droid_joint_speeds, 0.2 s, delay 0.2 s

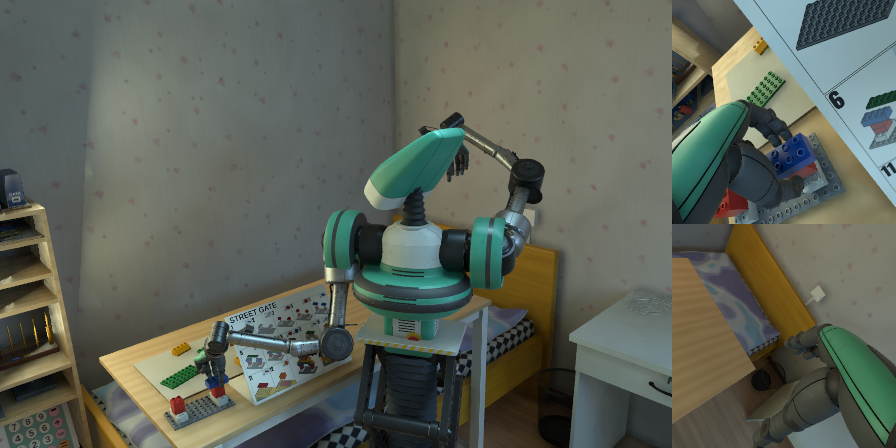R joints 124 17 -82 71 -97 94 -127, 528 -20 588, 0 0 -100, 100 0 0, 96, tips 15 -12 123, 21 106 124, 4 106 125, -13 107 122, -28 104 102. L joints -22 -9 118 102 56 -84 -53, -184 568 79, 2 -3 -100, -54 -84 1, 43, tips 15 -18 124, 24 -76 126, 6 -77 125, -10 -42 60, -21 -39 54. Torso joints 357. Base. Camera -1400 -326 971, 89 35 -27, 36 -93 -4

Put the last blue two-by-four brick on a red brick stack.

[0.00, 0.00, 0.00, 0.01, 0.00, 0.00, 0.01, 0.00, 0.000, 0.000, 0.000, 0.000, 0.000, 0.000, 0.000, 0.000, 0.000, 0.000, 0.000, 0.000, 0.000, 0.000, 0.000, 0.16, 0.19, 0.28, 0.17, -0.16, -0.39, 0.02, 0.54, 0.000, 0.000, 0.000, 0.000, 0.000, 0.000, 0.000, 0.000, 0.000, 0.001, -0.001, 0.005, -0.002, 0.001, 0.007, 0.002, 0.000, 0.000, 0.00]
